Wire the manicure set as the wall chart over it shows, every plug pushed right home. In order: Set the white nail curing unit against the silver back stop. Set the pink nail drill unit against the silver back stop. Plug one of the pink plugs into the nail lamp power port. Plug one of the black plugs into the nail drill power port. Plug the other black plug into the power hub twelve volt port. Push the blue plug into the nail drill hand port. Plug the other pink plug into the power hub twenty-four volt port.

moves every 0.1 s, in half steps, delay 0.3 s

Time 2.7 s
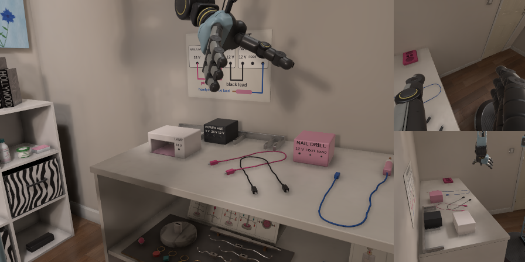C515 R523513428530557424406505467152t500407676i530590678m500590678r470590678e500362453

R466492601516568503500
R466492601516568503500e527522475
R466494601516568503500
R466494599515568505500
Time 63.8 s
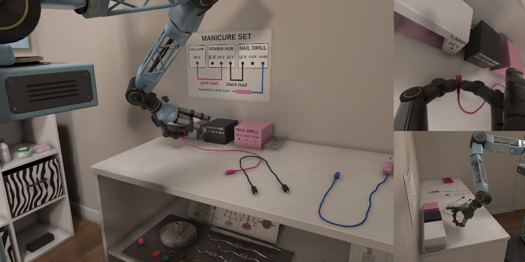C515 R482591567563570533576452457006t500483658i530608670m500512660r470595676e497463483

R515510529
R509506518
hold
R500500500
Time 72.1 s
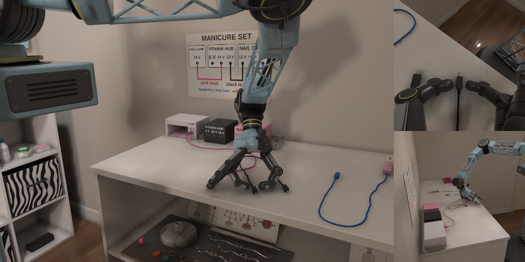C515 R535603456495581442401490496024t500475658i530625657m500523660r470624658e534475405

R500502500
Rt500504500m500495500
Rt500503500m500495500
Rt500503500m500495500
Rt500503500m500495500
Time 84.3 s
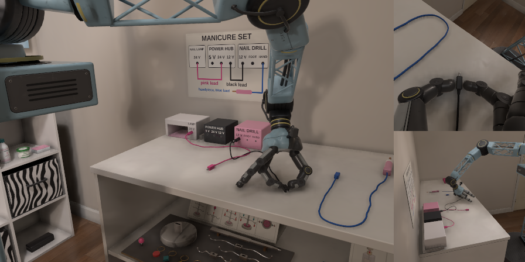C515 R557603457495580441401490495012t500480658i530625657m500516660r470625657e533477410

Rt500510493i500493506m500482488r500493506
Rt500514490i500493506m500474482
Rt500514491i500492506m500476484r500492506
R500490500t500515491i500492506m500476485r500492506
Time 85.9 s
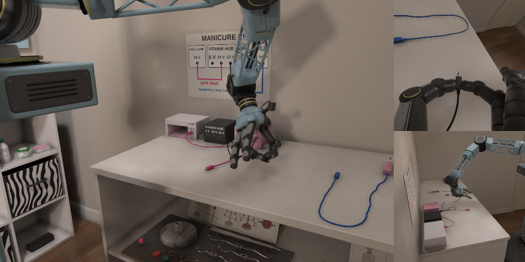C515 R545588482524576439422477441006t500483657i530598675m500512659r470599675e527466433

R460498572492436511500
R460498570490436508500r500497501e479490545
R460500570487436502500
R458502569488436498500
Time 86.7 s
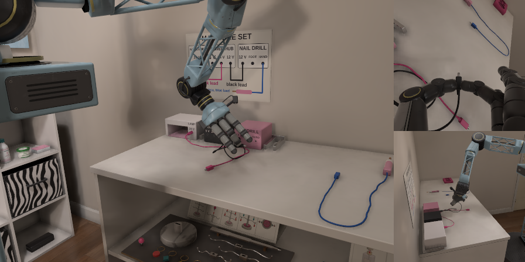C515 R528587514564571471505458409006t500483657i530594677m500512659r470595676e516460456

R462508568489436494500t500516491m500475484
R462510568489436496500
R461510574489436496500
R464512579491444496500
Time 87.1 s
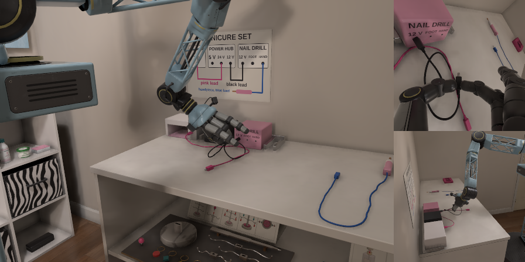C515 R520589529575566496542448425006t500483657i530594677m500512659r470595676e510458466

R473516584494458497500e478508530
R486518581496474499500e482520527
R505518566
R516512546
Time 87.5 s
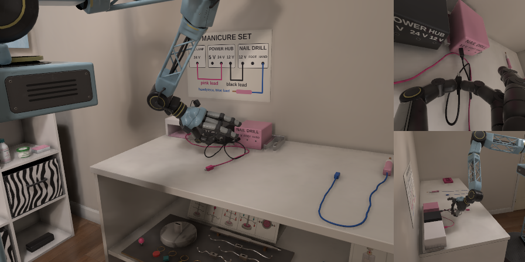C515 R514591544574564519563442449006t500483657i530594677m500512659r470595676e504457473

R517508530
R511506516
hold
R502500500
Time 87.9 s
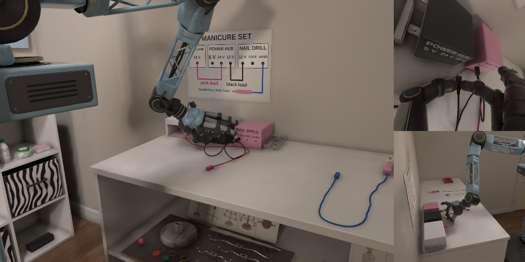C515 R514594556573565523567441455006t500483657i530594677m500512659r470595676e502461477

hold
hold
hold
R502500502500498500500
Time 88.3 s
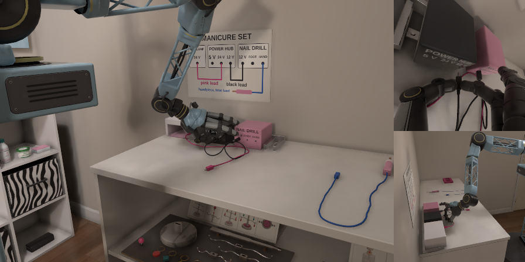C515 R515595558573565523567441454006t500483657i530594677m500512659r470595676e502461477

R503502507
R502502509500498500500
R502502509502498500500
R504500509
R506500509
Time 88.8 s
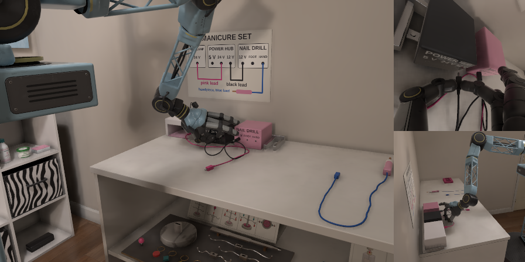C515 R516595559572565524567441455006t500483657i530594677m500512659r470595676e502461477

R504500511
R504500511
R506500509
R508498512
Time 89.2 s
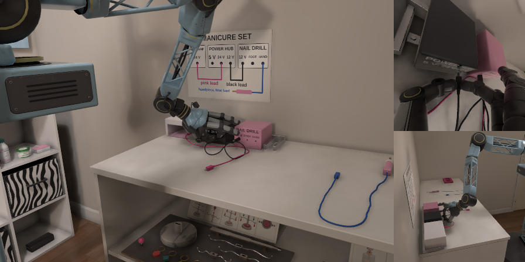C515 R517595561572565525568442455006t500483657i530594677m500513659r470595676e501462478

R509498514
R509498514
R511500516
R513500519
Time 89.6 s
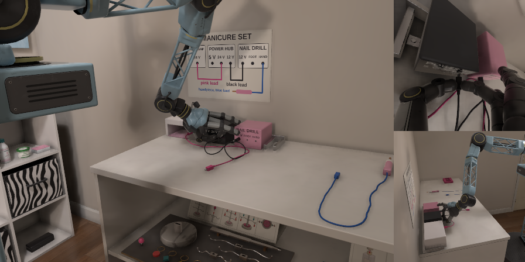C515 R517595562572565525568442455006t500483657i530594677m500513659r470595676e501462478

R511500516
hold
hold
R509498508t500508496m500486493
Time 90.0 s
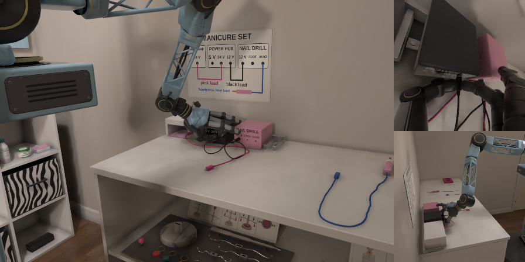C515 R518595563572565525568442455006t500483657i530594677m500513659r470595676e501463479

R506498503t500499500m500499500
R502498498m500500501
R501498494t500499500m500501500
Rt500499500
R499498496m500501499
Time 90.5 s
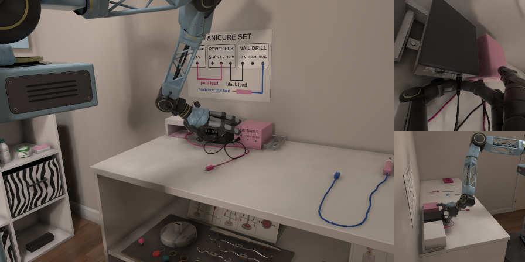C515 R518595563572564525568442455009t500482657i530594677m500514660r470595676e501462478

R489484492t500495500i500502499m500505500r500502499e503490494
R485468483t500492501i500516491m500510500r500515492e507476487
R497458461t500493500i500519489m500508500r500517491
R518458440500500502500t500497500i500519488r500517490
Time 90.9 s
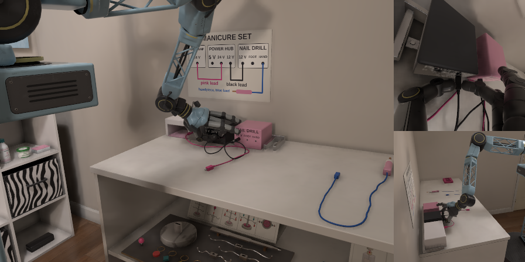C515 R517594562572565525568442455012t500480657i530595677m500515659r470595676e501461478

R552468421503500507500i500515489m500501501r500515489
R577482409506500509500t500501500i500512491r500513490e558456401
R592492404509500514500i500509493r500510492e566466382
R592492404511500514500e561466373
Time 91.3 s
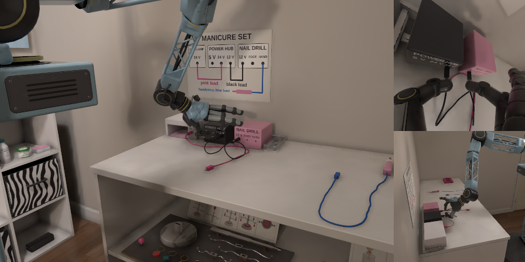C515 R523585549571566526569444454025t500474657i530617663m500523660r470616663e506451468

R592492404511500516500e554468370
R590496403511500516500e546474370
R592498404511500516500r500501499e540480367
R592502404511500514500e533486370
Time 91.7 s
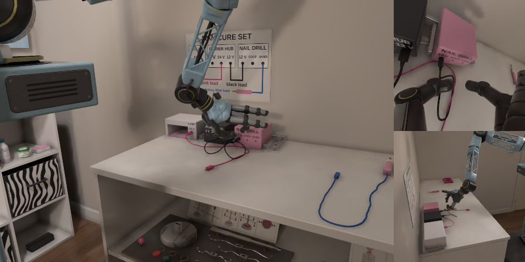C515 R541584529564571531574455450024t500475658i530624657m500523660r470624658e518444444

R592502404511498514500e528492369
R592508404511498516500e523500370
R592510404511500516500e517504373
R592510406511500514500e511512380
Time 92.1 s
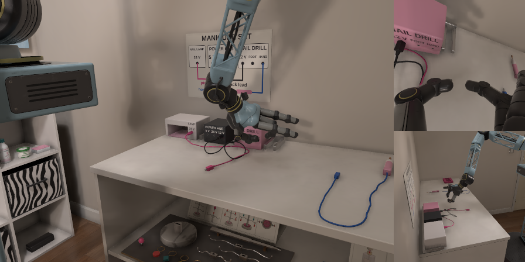C515 R560585509556574537579467448024t500475658i530624657m500522660r470624657e525441417

R592512406511500514500e507518389
R590514405511500514500
R587516407509500514500
R582516414508500512500
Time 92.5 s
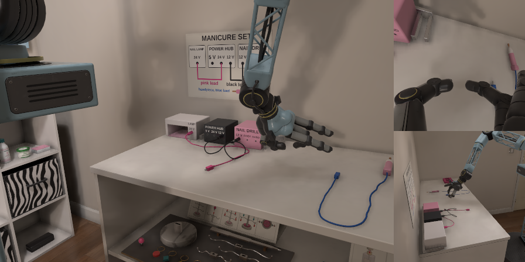C515 R576587492549577542581478446024t500475658i530624657m500522660r470625657e528443393

R571512428507500507500
R556510442
R538506461
R521504478
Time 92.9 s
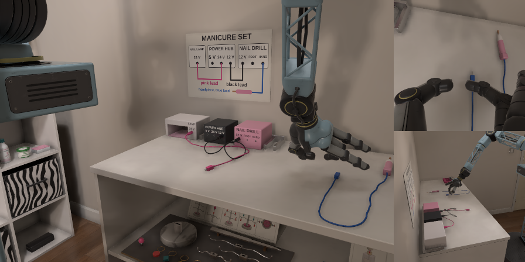C515 R593590475542578546583488445024t500475658i530624657m500522660r470625657e528447378

R510502492
R503500496500500500500
hold
hold
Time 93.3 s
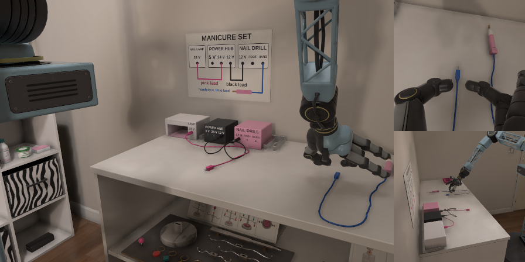C515 R599591469542578547583489445024t500475658i530624657m500522660r470625657e528449375

hold
R508518514
R514536523
R517548528
R516544523
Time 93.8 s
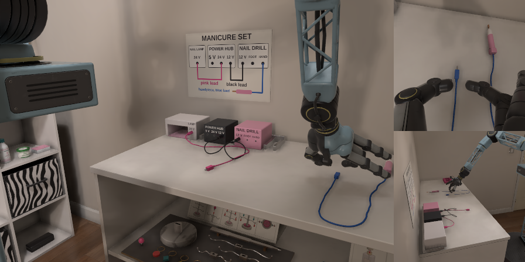C515 R599592469542578547583489445024t500475658i530624657m500522660r470625657e528450376

R511536516
R508526512
hold
R500502500
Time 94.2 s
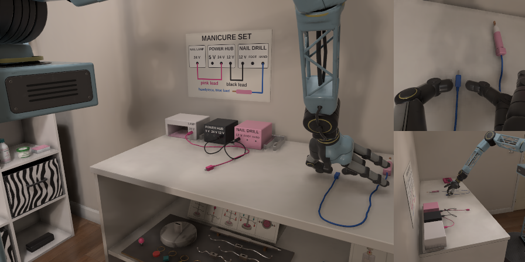C515 R602601474541578547583489445024t500475658i530624657m500522660r470625657e531458381

hold
hold
hold
Rt500503501m500496500
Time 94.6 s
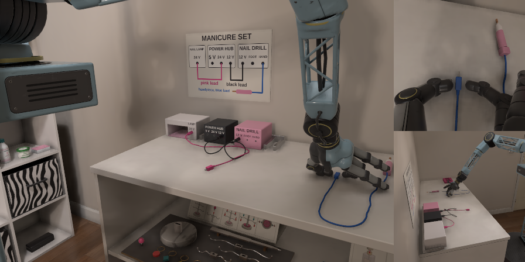C515 R603603475542578547583489445024t500475657i530624657m500522660r470625657e531460381

Rt500504501m500495500
Rm500495500
Rt500504500m500494500
R500502500t500504500m500495500
Rm500494500
Rt500504500m500494500
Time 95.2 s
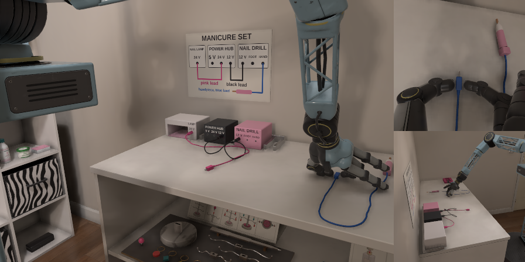C515 R603603475542578547583489445016t500479658i530624657m500518660r470625657e531460381

Rt500501499m500495497r500499501
Rt500507495i500494505m500485490r500495504
Rt500513491i500493506m500477483r500493506
R500490500t500514491i500493506r500492506
R500472500t500512494i500492506m500481489r500492506
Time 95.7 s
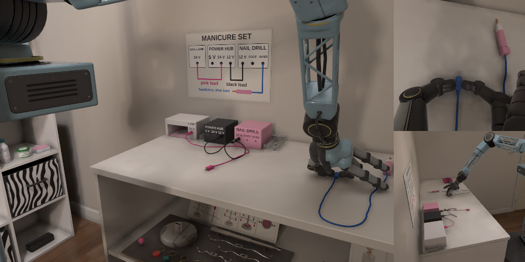C515 R603603475542578547583489445008t500481658i530623658m500513660r470623658e531460381

R490452510t500513493i500492506m500479488r500492506
R473436525t500510495i500492506m500483491r500492505
R448440549t500507497i500492505m500488495r500492505
R426460567t500508496i500492505m500487493r500492505
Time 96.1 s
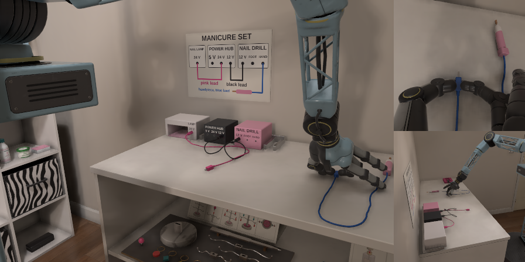C515 R603599475542578547583489445006t500482657i530615665m500512659r470616664e531455382

R411480580i500493504r500492505e496476542
R406486584498500500500t500507496i500493504m500488493r500493504e497484544
R406490584498500498500r500493504e499492555
R406496584i500496502r500493504e499494557
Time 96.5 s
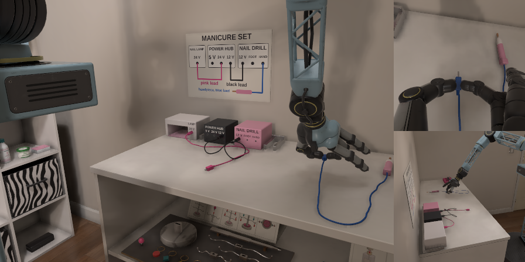C515 R591589486542578547583489445007t500482657i530606671m500512660r470607669e529446388

R406502584e500504563
R407506582i500498501r500495503e499510567
R406510584e500518571
R406516584498500498500i500498501e500524575
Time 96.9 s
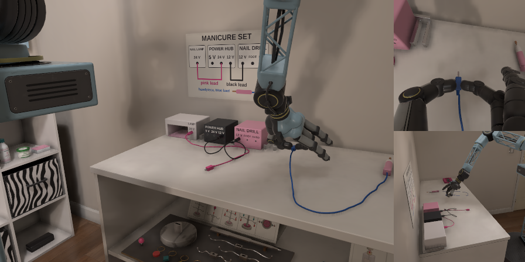C515 R569588505543578546582487445007t500482657i530599675m500512660r470598675e529445400

R417518582
R433520581
R462518572
R490518559
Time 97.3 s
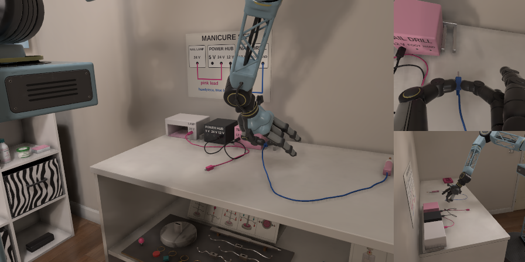C515 R552590520543578546582487445007t500482657i530598675m500512660r470595677e528449415

R508514544t500508496i500499500m500487493
R515510529t500510495m500484491
R511504516t500509495i500498500m500485491r500499500
R505500507t500508496i500497501m500487493
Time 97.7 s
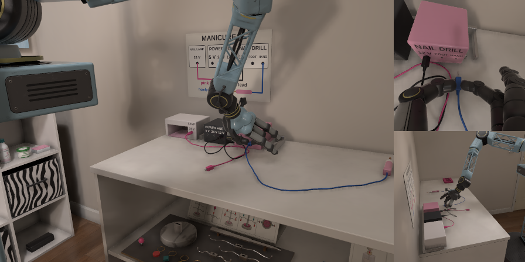C515 R546595535544578546582486445007t500482657i530597676m500512660r470595677e527454428

Ri500498501
hold
Rr500501500
hold
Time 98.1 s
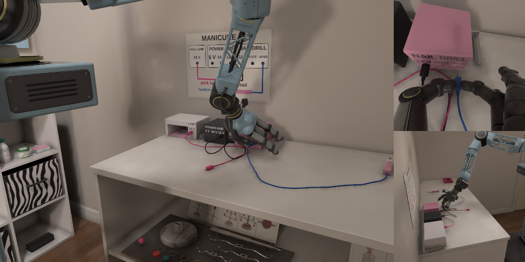C515 R548595537544577546582486445007t500482657i530594677m500512660r470593677e526455430

hold
R500500502
R501502504500498500500
R503502507
R503502507500498500500
R503502507
R504500509
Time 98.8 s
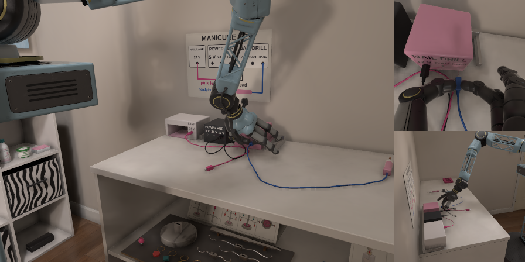C515 R548595538543577546583486446007t500482657i530594677m500512660r470595677e526455430

R506500509
R508500510
R506500509
R506500509e499504504
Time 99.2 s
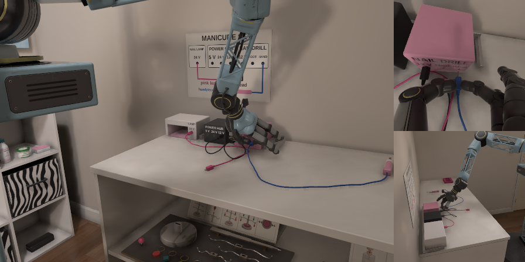C515 R549595540543577546583486446007t500482657i530594677m500512660r470595677e526455432

R506498511t500509496i500501499m500485492e499504504
R508500512t500510495m500483490
R508500512t500512494m500480488
R508500514t500514493m500478487
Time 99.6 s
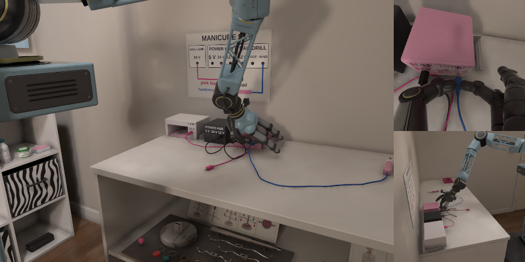C515 R550595541543577546583486446007t500482657i530594677m500512660r470595677e526456432

R509500516t500515492m500476485
R509500516t500517491m500474483
R508500514
Rt500516491
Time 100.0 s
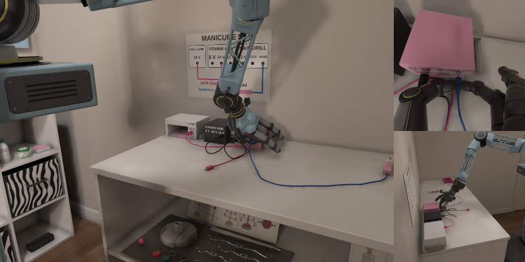C515 R551595543543577546583487446006t500482657i530595676m500512659r470595677e525456434

hold
hold
R507500507t500508496m500486493
R504498503t500500501m500499500
R500498500t500499500m500500501
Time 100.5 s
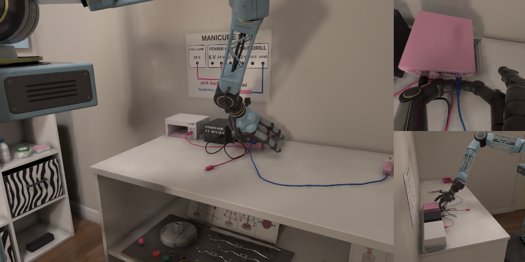C515 R551595543543577546583487446006t500483657i530595676m500512659r470594677e525456434

R499500496m500501500
Rt500499499
R499498496t500499499m500501499
R492484490t500495499i500502499m500505499r500502499
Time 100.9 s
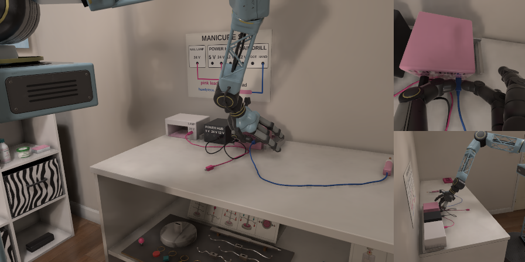C515 R551595543543577547583486446010t500481658i530595676m500514660r470594677e525456434

R485464481500498500500t500492500i500514493m500510499r500516491
R476444469500486500500t500493500i500520489m500508500r500521488
R467436461498472500500t500497501i500517490r500520487
R470442464498454500500t500501501i500515489r500515489
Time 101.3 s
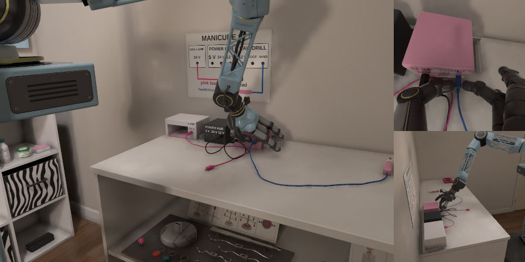C515 R549590540542577547584486447021t500476657i530602673m500520659r470602673e525452432

R475456471500440502500i500512491r500511492
R481466474499432504500i500509493
R480468476497430504500i500505496r500504497
R480468478498430502500
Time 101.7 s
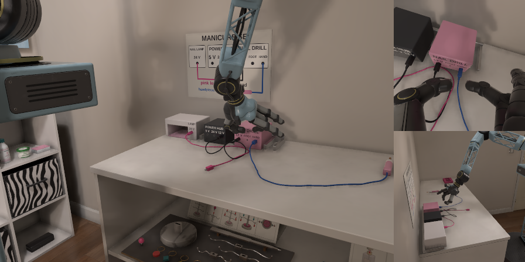C515 R543580534525578558597485478024t500475658i530622659m500523659r470623659e524439420

R481468480500430502500i500503497
R483472474499430504500
R481474474497430504500
R476480475497430504500e501502506
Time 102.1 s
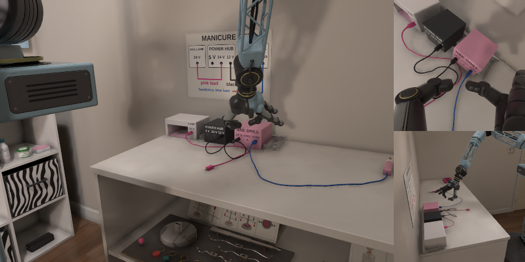C515 R538574530499579562597485521024t500475658i530622659m500523659r470624658e523432413

R474486475498430502500
R473496472498430502500
R470502474498430502500
R470510476498430502500
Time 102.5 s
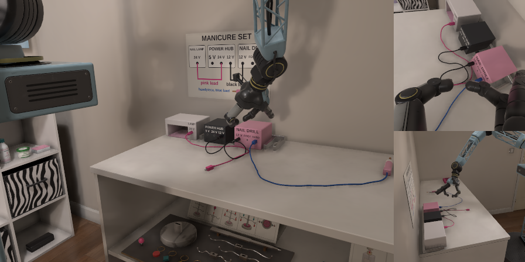C515 R532570523467580550571486569024t500476658i530623659m500523659r470624657e523432413

R472516476498430502500
R474522479498430500500
R473524481498430500500
R473526482496432499500
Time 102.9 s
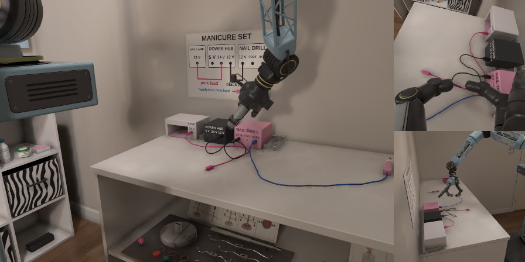C515 R526571518449580531536487592024t500476658i530623659m500523659r470624657e524439419

R475530483496432499500
R475532483496430497500
R475534483498430498500
R474534485498432498500
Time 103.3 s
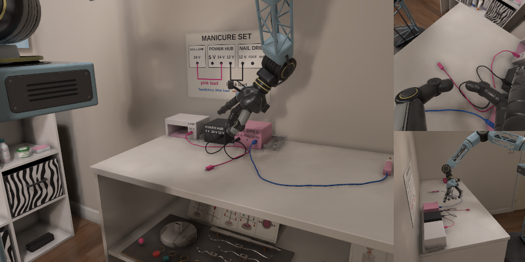C515 R520577513441581499483488598024t500476658i530623659m500523659r470624657e524446431

R474538485496436499500
R471542482496446499500
R470544478498458498500
R476538479498476498500
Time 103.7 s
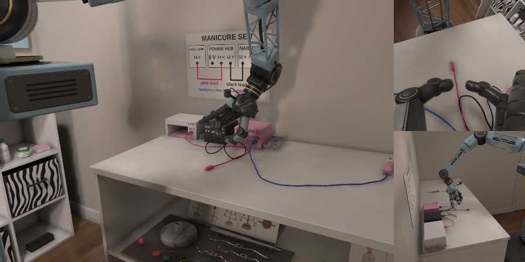C515 R516584509447581476445489582024t500475658i530623659m500523659r470624657e521452444

R483526484e501514506
R493514493
hold
hold
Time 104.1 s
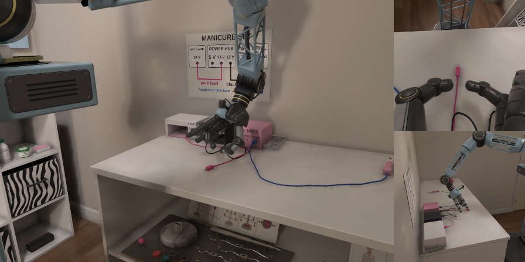C515 R511591505454581465430490570024t500476658i530623659m500523659r470624657e519455449

hold
hold
R488516489
R477534481500502500500
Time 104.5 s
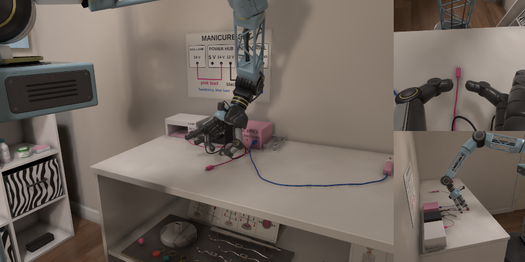C515 R511592505454581465430490570024t500476658i530623659m500523659r470624657e519456448

R474544477
R479542482502502502500
R484536487
R491526492
R497512495
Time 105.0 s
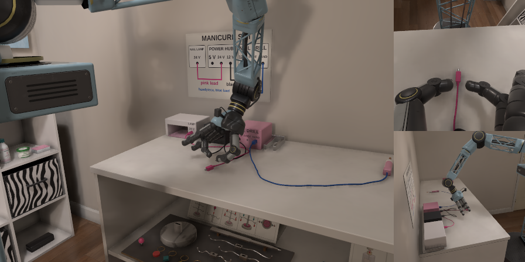C515 R506600501453581465430490571024t500476658i530623659m500523659r470624657e520459448

R498504498
hold
Rt500499500
hold
